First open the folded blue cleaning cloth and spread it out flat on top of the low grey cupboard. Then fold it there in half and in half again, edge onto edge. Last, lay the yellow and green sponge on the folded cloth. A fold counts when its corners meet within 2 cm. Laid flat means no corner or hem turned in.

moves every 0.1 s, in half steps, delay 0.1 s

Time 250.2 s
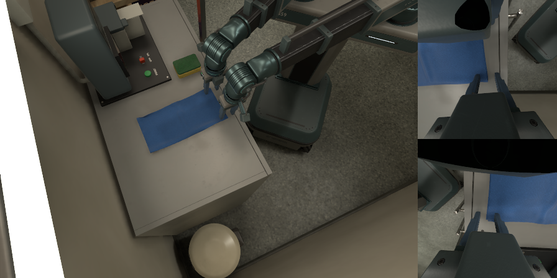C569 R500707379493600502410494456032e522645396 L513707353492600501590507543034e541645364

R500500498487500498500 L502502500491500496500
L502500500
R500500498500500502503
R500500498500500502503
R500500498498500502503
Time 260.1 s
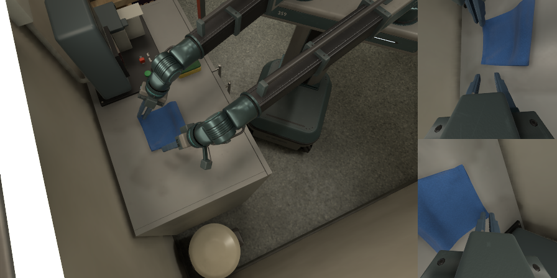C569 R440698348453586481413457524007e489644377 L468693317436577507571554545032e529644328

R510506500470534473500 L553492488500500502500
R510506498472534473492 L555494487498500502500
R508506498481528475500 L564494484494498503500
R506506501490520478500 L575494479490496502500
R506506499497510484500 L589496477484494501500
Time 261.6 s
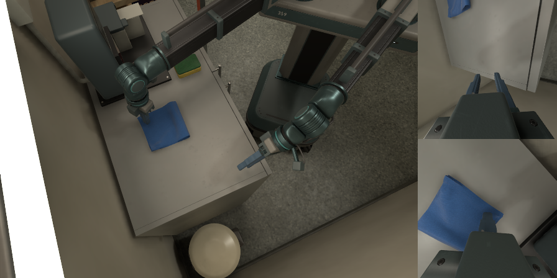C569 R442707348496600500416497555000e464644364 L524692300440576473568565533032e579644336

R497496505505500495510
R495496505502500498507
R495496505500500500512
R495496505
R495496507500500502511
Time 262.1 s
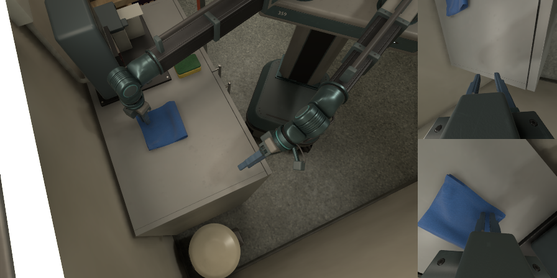C569 R441707348498600501416498555018e462644363 L524692300440576473568566533032e579644336

R495496507
R493496507500500500508
R493496505
R493496505498500500509
R493496507
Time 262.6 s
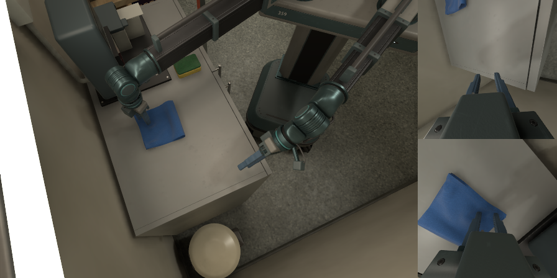C569 R439707349498600501416498555036e460644364 L524692300440576474568566533032e579644336

R493496507500500502508
R493496507
R495496505
R495496505
R497496505498500502500
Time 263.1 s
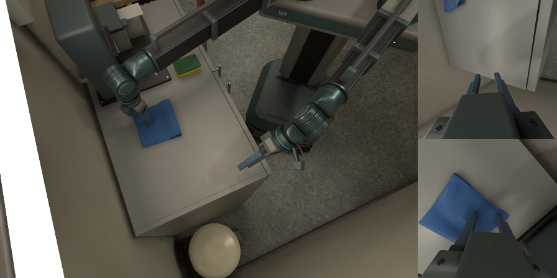C569 R438707350498600501416497555043e459644364 L524692300440576474568566533032e579644336

R499496504493500507500
R499494504486500513500
R498490502480500524500
R500482502478500533500
R504478501493500538500
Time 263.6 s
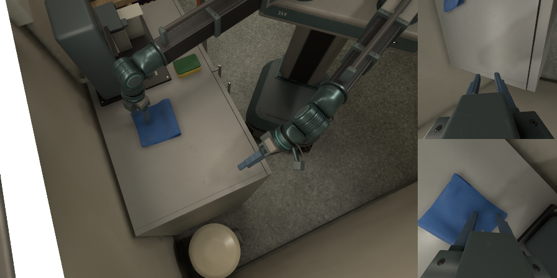C569 R437706351482598489417491555044e468644373 L524692300440576474568565533032e579644336

R504478501515504536500
R502482500534506526500
R500482500544508516500
R500484502549508501500
R502484502548510487500
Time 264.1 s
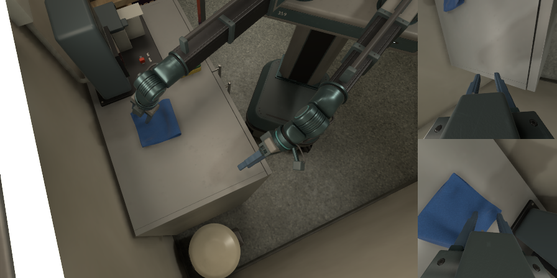C569 R437702351464591519424460550044e478644356 L524692300440576474568565533032e579644336

R502484502544510475500
R502484502537510468500
R502484502527510470500
R502486502517508474500
hold
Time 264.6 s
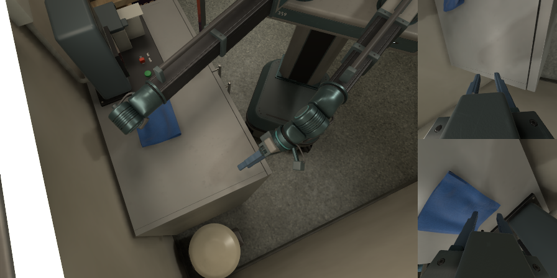C569 R437699351491586550418466545044e462644337 L524692300440576473568565533032e579644336

R500494502501502496500
hold
R502494502500500500500
hold
hold
hold
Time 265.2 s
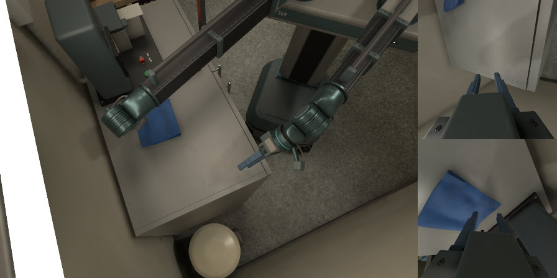C569 R437699351492586550418466545044e460644337 L524692300440576474568566533032e579644336

R502484502e500490498 L502486500e498490498
R502468502e500474500 L502470500e498474498
R502456502e500462498 L502456502e500462500
R502454500e498458498 L502454502e500458500
R502462500e498466498 L502462502e500466500
R502478502e500482498 L502478502e500482500
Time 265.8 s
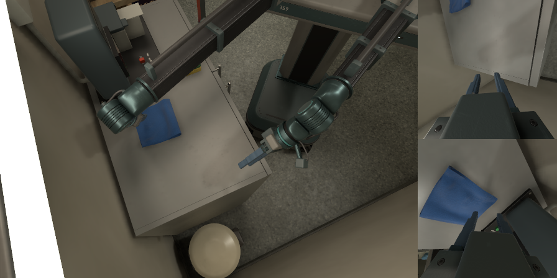C569 R437690351492586550418466546044e460635337 L524683300440576474568565533032e579635336

hold
hold
hold
hold
R514498518496504503503
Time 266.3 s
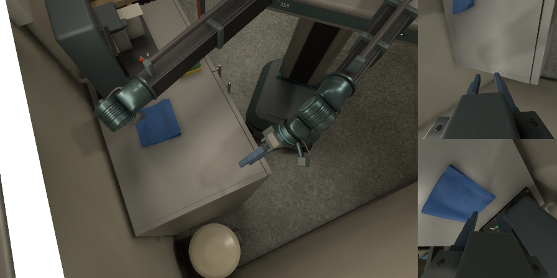C569 R437689351492586550418466546044e460635337 L524682300440576474568565533032e579635336

R530500537493510505509
R544504559491516506500
R552506571487518507509
R558508576485520509500
R558506578485522509505
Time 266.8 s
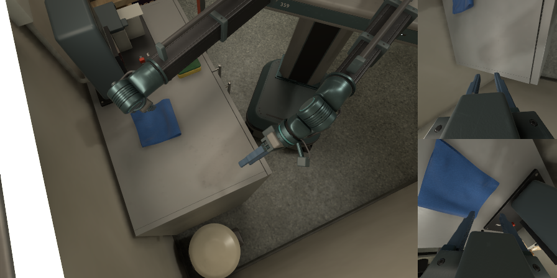C569 R447691364493590543426466558058e472635357 L524682300440576474568565533032e579635336

R558508578485522507500
R558508576483522505506
R558508578483522505500
R558508576482522503505
R557508575480522502500
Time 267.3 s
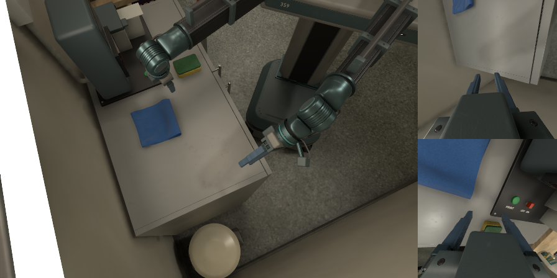C569 R464695387495596528444474578074e487635385 L524682300440576474568566533032e579635336

R555508573478522502505
R550506568474520501500
R542504557471516497500
R530502541473512497500
R519498525479508498500
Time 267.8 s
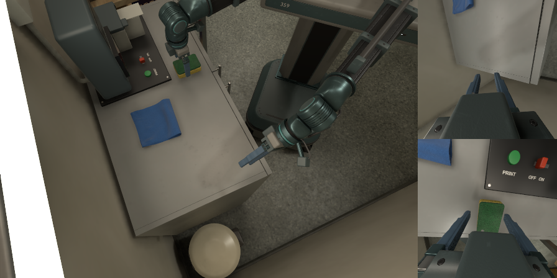C569 R476697403499600507457493590079e498635413 L524682300440576474568566533032e579635336

R511498512487504498500
hold
hold
hold
hold
